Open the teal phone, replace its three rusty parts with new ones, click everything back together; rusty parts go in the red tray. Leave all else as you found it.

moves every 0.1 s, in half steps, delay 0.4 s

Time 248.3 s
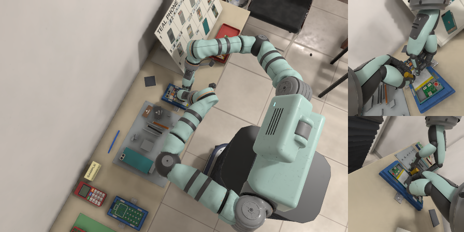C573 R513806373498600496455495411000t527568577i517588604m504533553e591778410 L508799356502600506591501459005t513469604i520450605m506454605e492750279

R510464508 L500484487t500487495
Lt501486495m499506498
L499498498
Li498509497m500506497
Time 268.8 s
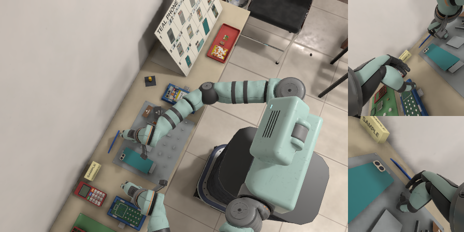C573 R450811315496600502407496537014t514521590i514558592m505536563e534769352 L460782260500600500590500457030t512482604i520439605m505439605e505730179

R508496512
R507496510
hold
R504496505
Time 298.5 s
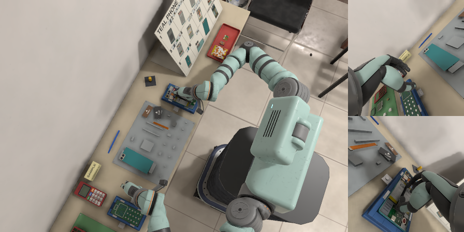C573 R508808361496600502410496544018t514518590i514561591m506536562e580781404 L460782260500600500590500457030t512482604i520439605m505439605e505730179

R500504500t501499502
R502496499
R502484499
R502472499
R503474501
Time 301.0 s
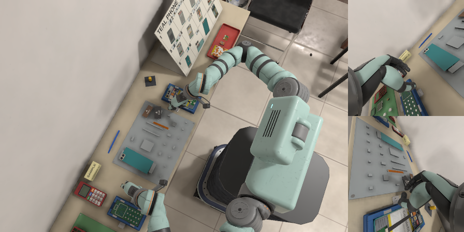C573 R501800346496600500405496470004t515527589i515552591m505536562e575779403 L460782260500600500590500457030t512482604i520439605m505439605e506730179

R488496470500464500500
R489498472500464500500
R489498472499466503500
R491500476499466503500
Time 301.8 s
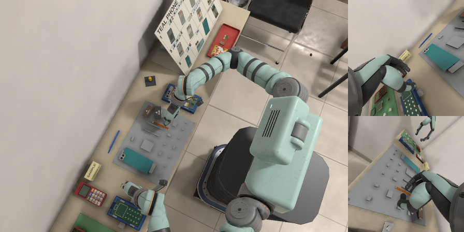C573 R494800333497600497435496424007t515525590i515554592m505536562e564780396 L460782260500600500590500457030t512482604i520439605m505439605e506730179

R498534490
R500524496
hold
hold
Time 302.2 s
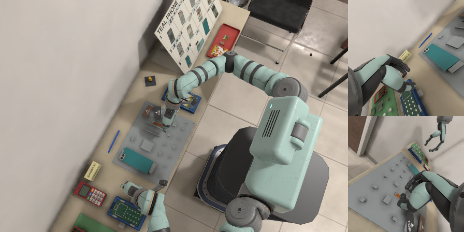C573 R492801328498600497452496412007t515525590i515554592m505536562e558780391 L460782260500600500590500457030t512482604i520439605m505439605e506730179

hold
hold
hold
R503498503
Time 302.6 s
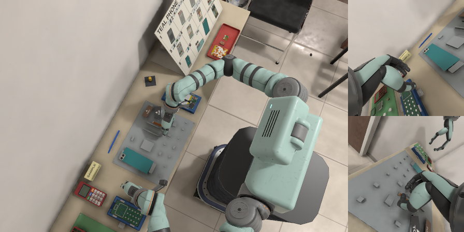C573 R491807326498600497456496410007t515525590i515554592m505536562e558783389 L460782260500600500590500457030t512482604i520439605m505439605e506730179

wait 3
R502510499
R499522498500498500500
R500520500
R503510501
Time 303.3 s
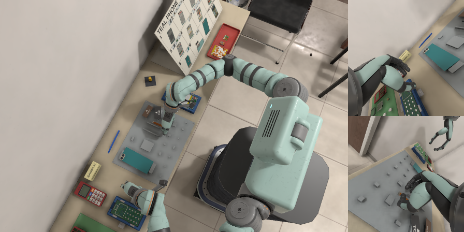C573 R491807327498600497456496410007t515525590i515554592m505536562e559783389 L460782260500600500590500457030t512482604i520439605m505439605e506730179

R503506501
hold
R502500499
Re501506493
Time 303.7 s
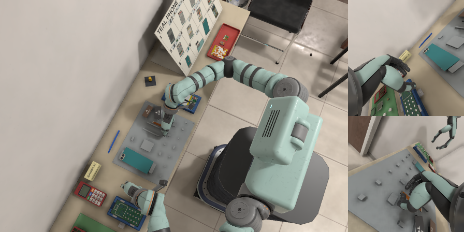C573 R491811326499600497457496410007t515525590i515554592m505536562e559785388 L460782260500600500590500457030t512482604i520439605m505439605e506730179

R503498501
hold
Rt500503500i500497500
Rt500505500i500495500
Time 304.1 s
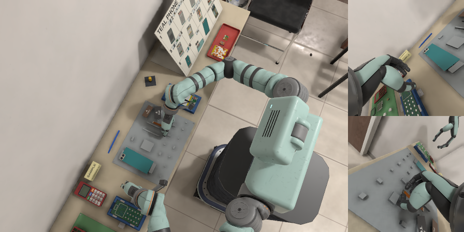C573 R491812326499600497457496410007t515525590i515554592m505536562e559785388 L460782260500600500590500457030t512482604i520439605m505439605e506730179

hold
Ri501495500
Ri501495500
Rt500502500i501495500
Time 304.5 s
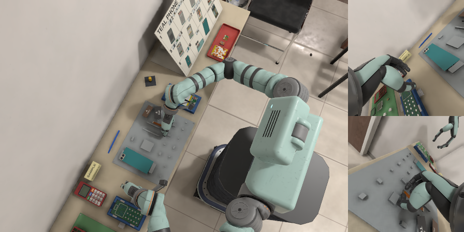C573 R491812326499600497457496410006t515527590i515553592m505536562e559786387 L460782260500600500590500457030t512482604i520439605m505439605e506730179

Rt500499499i500499499
Rt500502498i500498498m500500498
Rm500500497
Rt500503499i500497499
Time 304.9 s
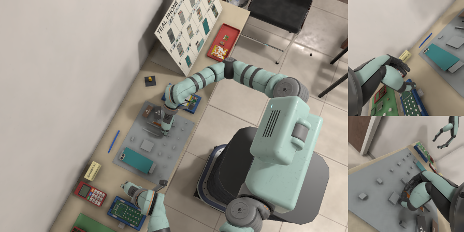C573 R491812326499600497457496410000t515530590i516547592m505536562e559786387 L460782260500600500590500457030t512482604i520439605m505439605e506730179

Rm500500497
hold
Rt501503499m500500497
R503498501
R503492501
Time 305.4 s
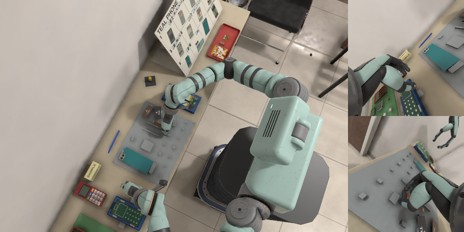C573 R491812326499600497457496410000t515530590i516547591m505537559e559786387 L460782260500600500590500457030t512482604i520439605m505439605e506730179

R503484501
R503476501t500504499i500496499m500501499
R503470501
R503468501t500505498i501496498m500500498
R502468499
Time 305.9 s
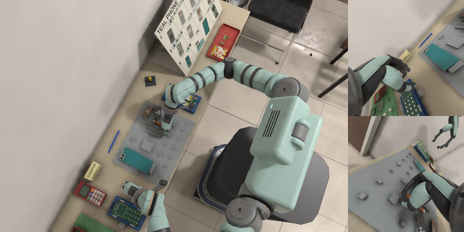C573 R491811326499600497457497410000t515530590i516547591m506537556e559786387 L460782260500600500590500457030t512482604i520439605m505439605e506730179

R503478501i501495497m500500498
hold
Rt501504499i501496498
Rt501503499i501497499m500500501
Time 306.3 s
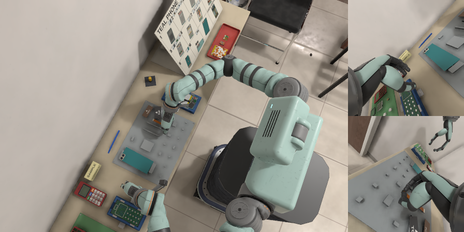C573 R491805326499600497457496410000t515530590i516546592m506537555e558782389 L460782260500600500590500457030t512482604i520439605m505439605e506730179

R505496502m500500503
R517484518
R534472540498502501500i500497498
R552478564497502499500
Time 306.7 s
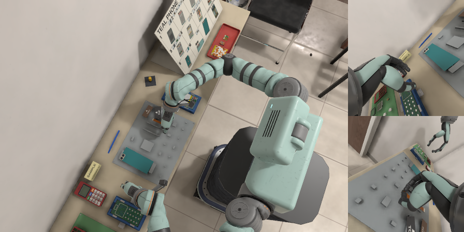C573 R491804326499600497457497410000t515530591i516546592m506537553e557781389 L460782260500600500590500457030t512482604i520439605m505439605e506730179

R565492580497502497500e573502554
R571496586t500504498e586504553
R571500588497502499500i501496498m500500499
R566504582497502497500t500505498
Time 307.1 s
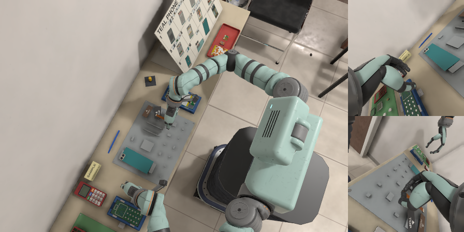C573 R496800332498600496456496410000t515530591i516546592m506537556e561779393 L459782260500600500590500457030t512482604i520439605m505439605e506730179

R557510571i501495497m500500498
R537524547499500498500m500500498
R520536524
R509526509
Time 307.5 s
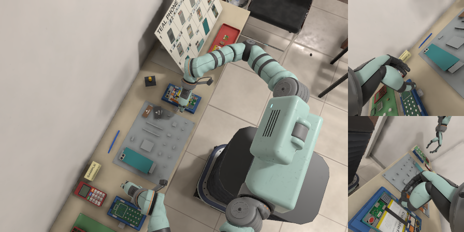C573 R511800351499600494454494411000t515530591i516546592m506537556e580779405 L460782260500600500590500457030t512482604i520439605m505439605e506730179

R503506503
hold
hold
hold
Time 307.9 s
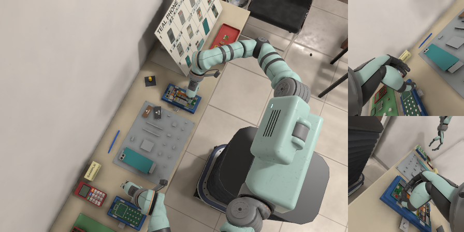C573 R518806359499600493454493412000t515530591i516546592m506537554e593780408 L460782260500600500590500457030t512482604i520439605m505439605e506730179

hold
R497500497502498495500
R494502496504496489500
R495502498
R499502498
R502500499500500500500
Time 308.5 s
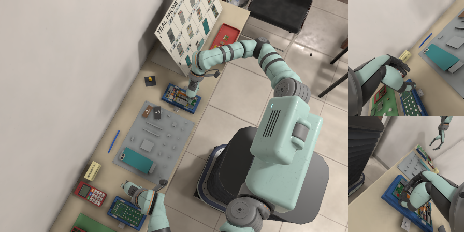C573 R518807360500600493454493412000t515530591i516546592m506537554e593780408 L460782260500600500590500457030t512482604i520439605m505439605e506730179

hold
R503498501
hold
Rt501504498i501496498m500500499
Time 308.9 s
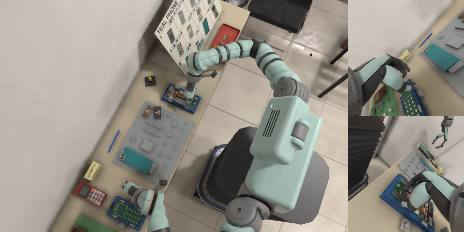C573 R517808359505600495455497411000t515530591i516546592m506537554e590779408 L459782260500600500590500457030t512482604i520439605m505439605e506730179

Rt500501499i500499499
Rt500499500i500501500m500500501
Rt500498500i500502500m500500501
Rt500497500i500503500
Rt500495500i499506500m500500502
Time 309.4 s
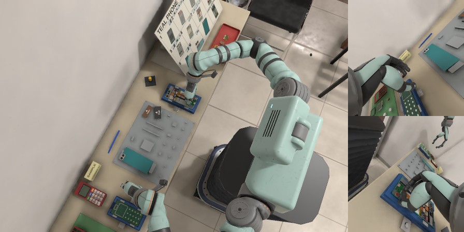C573 R517808359505600495455497411000t515530591i516546592m506537553e590780408 L460782260500600500590500457030t512482604i520439605m505439605e506730179

Rm500499504
Rt500498500i499504500m500500505
Rm500500505
Rm500500504
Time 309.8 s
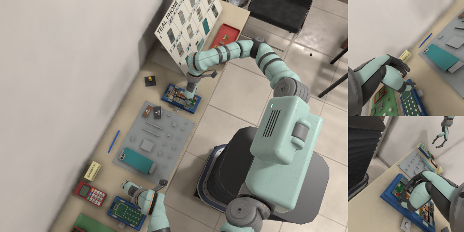C573 R517808359505600495455497411002t515528591i516548592m506537554e590780408 L460782260500600500590500457030t512482604i520439605m505439605e506730179

Rm500500503
hold
hold
R497490503500506500500t499494501i499505500
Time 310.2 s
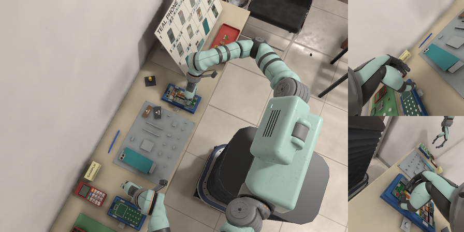C573 R517808359505600495455497411007t515525591i515553592m506537559e590780408 L460782260500600500590500457030t512482604i520439605m505439605e506730179

R494482505502516499500t499491500i499507500
R494484505502526499500t499494500
R497492503503532501500e514504502
R499496503503536501500e518508501
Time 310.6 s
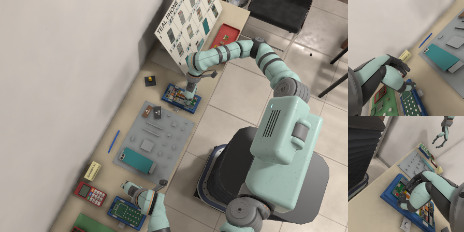C573 R517808359505600495455497411008t515525591i515554592m506537562e590780408 L460782260500600500590500457030t512482604i520439605m505439605e506730179

R499496503500536500500
R499496503500536500500
R499496503503536501500
R497496503503536501500
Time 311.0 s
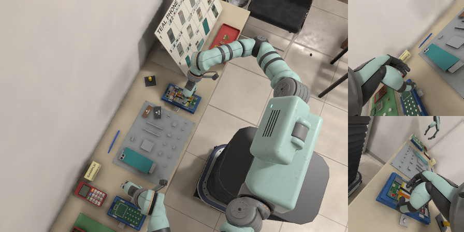C573 R515806360504600495440499420018t514518591i514560592m506537562e591778409 L460782260500600500590500457030t512482604i520439605m505439605e506730179

R496496502502538499500
R498496501502536499500
R497496503503536501500
R497496503503536501500
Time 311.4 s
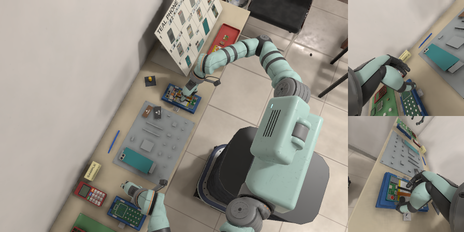C573 R514805361503600496418500443018t514518591i514561592m506537562e594778410 L460782260500600500590500457030t512482604i520439605m505439605e506730179

R497496503502536499500e491508495
R497496503502536499500
R495496504503536501500
R495496504503538501500
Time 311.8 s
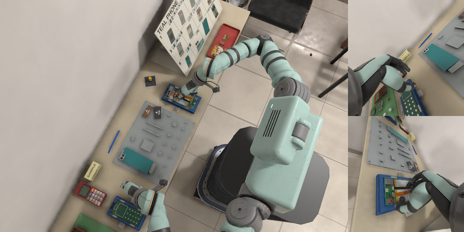C573 R513805362502600496405501468018t514518591i514561592m506537562e595777410 L460782260500600500590500457030t512482604i520439605m505439605e506730179

R497496503502538499500
R496496502502536499500
R496498502503536501500
R495496504503536501500
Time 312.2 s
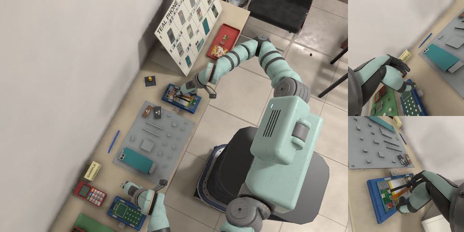C573 R512805363501600498400501495018t514518591i514561592m506537562e593778409 L460782260500600500590500457030t512482604i520439605m505439605e506730179

R497496503500536500500
R497496503500530500500
R497496503502524499500
hold
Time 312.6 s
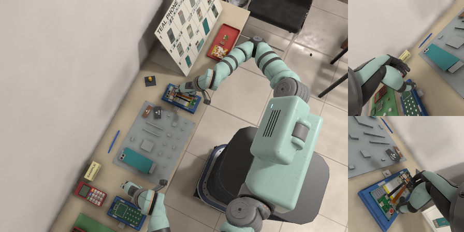C573 R510805364501600499403501524018t514518591i514561592m506537562e588778408 L460782260500600500590500457030t512482604i520439605m505439605e506730179

hold
hold
R503502497501496502500
R502506495502492504500
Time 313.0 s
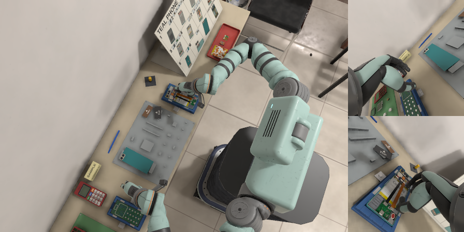C573 R509804365501600500410501543018t514518591i514561592m506537562e582777407 L460782260500600500590500457030t512482604i520439605m505439605e506730179

R502508495502490504500
R502508495502490504500
R503506497
R504504498
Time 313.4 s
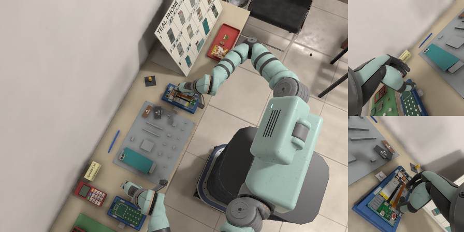C573 R509805364500600500409500542018t514518591i514561592m506537562e582778407 L460782260500600500590500457030t512482604i520439605m505439605e506730179

R503504501
R503502501
R503500501500510500500
R500500500500516500500
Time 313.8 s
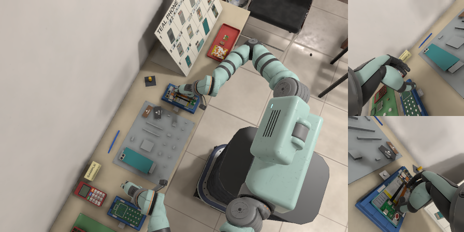C573 R509807363498600501407498537018t514518591i514561592m506537562e584780406 L460782260500600500590500457030t512482604i520439605m505439605e506730179

R500500500500512500500
hold
R503502501t501500500
R503504501
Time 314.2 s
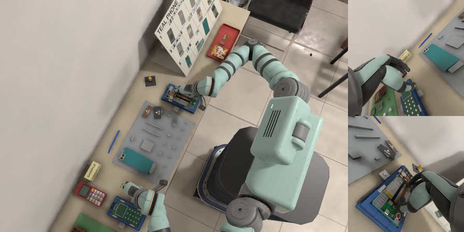C573 R509808363498600501409498541018t514518591i514560592m506537562e584780406 L460782260500600500590500457030t512482604i520439605m505439605e505730179

R503508501
R502510499
hold
hold
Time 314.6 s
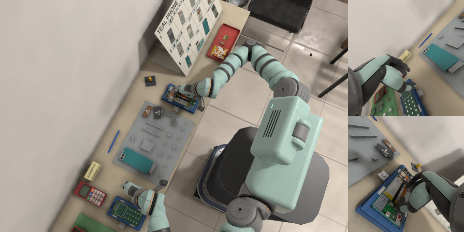C573 R509808363498600501410498544018t514518590i514560591m506537562e582780405 L460782260500600500590500457030t512482604i520439605m505439605e505730179

R500502500
R502496499
R502482499t500500501
R502470499
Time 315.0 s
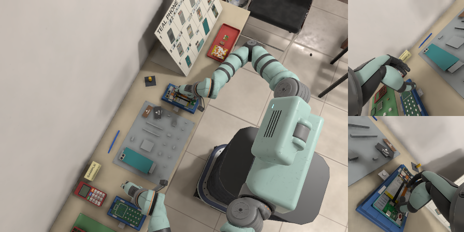C573 R509808363498600501410497544018t514519590i514561591m506537562e583781405 L460782260500600500590500457030t512482604i520439605m505439605e505730179

R503476501
hold
hold
R502496499
